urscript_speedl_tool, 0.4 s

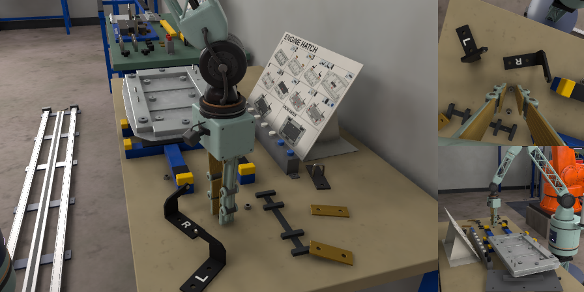R 7 534 679, 0 100 0, -47 0 88, 28. Camera 558, 0 48 88, 100 0 0

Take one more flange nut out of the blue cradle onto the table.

speedl(in_tool([0.022, 0.076, -0.152, 0.00, 0.00, 0.14]), a=5)
rq_move(214)
